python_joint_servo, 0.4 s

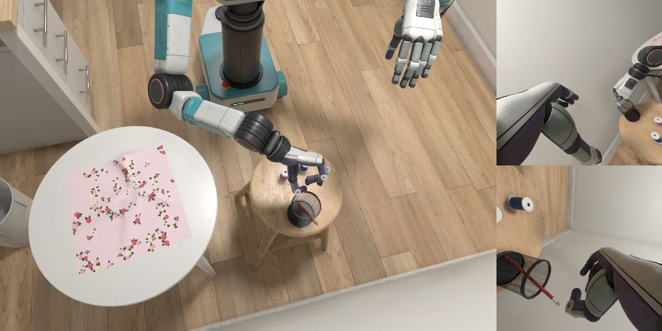R joints 62 19 -36 95 54 -54 -81, 729 11 631, 81 14 -58, -17 99 0, 12, tips 17 26 104, 18 69 106, 6 36 87, -9 31 78, -18 32 70. L joints 71 54 -13 133 65 -89 30, 559 201 846, 32 -13 -94, -87 36 -34, 93, tips 15 10 122, 21 -103 119, 4 -105 123, -13 -106 119, -28 -101 98. Torso joints 81. Camera 938 -232 1387, -38 12 -92, 23 97 3
right.servo_j([1.082, 0.337, -0.627, 1.655, 0.942, -0.951, -1.408])
right.gripper.move(0.012)
right.move_thumb(0.017, 0.026, 0.104)
right.move_index(0.018, 0.069, 0.106)
right.move_middle(0.006, 0.036, 0.087)
right.move_ring(-0.009, 0.031, 0.078)
right.move_little(-0.018, 0.032, 0.070)
left.servo_j([1.242, 0.937, -0.225, 2.326, 1.137, -1.558, 0.527])
left.gripper.move(0.093)
left.move_thumb(0.015, 0.010, 0.122)
left.move_index(0.021, -0.103, 0.119)
left.move_middle(0.004, -0.105, 0.123)
left.move_ring(-0.013, -0.106, 0.119)
left.move_little(-0.028, -0.101, 0.098)
torso.move(0.081)

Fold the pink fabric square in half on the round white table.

right.servo_j([1.124, 0.343, -0.618, 1.722, 0.932, -1.025, -1.329])
right.move_thumb(0.018, 0.026, 0.104)
right.move_middle(0.006, 0.036, 0.086)
right.move_ring(-0.009, 0.032, 0.077)
